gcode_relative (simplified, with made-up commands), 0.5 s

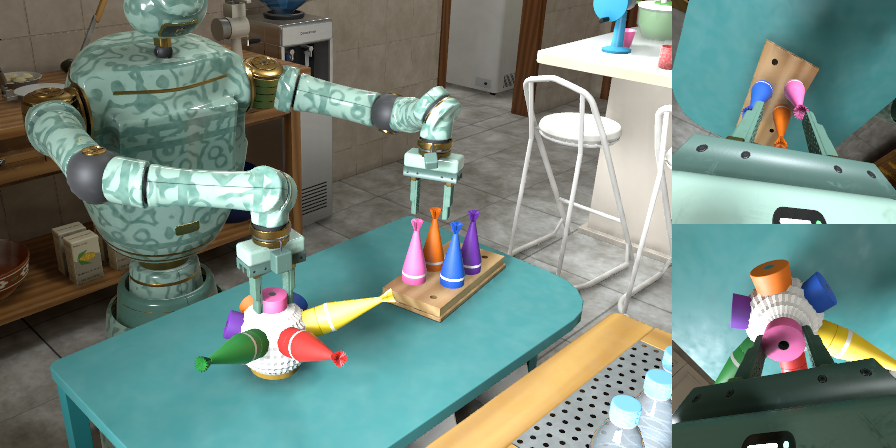R 605 -51 138, 0 0 -100, 5 100 0, 50. L 584 345 201, 2 -3 -100, -88 -47 0, 55. Base. Camera 1556 -628 803, -72 54 -42, 60 80 0

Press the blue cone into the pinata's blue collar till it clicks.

T1 G91 G1 X0.0 Y0.0 Z0.0 A0.0 B0.0 C0.0 S44.0
T2 G91 G1 X20.9 Y49.5 Z-1.4 A1.3 B0.5 C0.0 S55.0
